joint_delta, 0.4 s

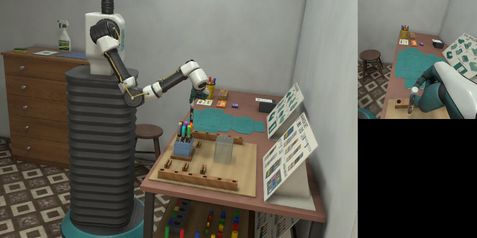R joints 26 13 100 69 -105 -21, 458 -119 237, -31 37 -88, 54 83 16, 4, tips 15 33 124, 16 59 125, 6 44 67, -10 40 59, -21 40 54. Torso joints 455. Base. Camera 411 -1879 731, -1 95 -32, 100 3 7

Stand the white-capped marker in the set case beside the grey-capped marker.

R378753652679667621496t503516495i502485494m500500496r500501498l500501498
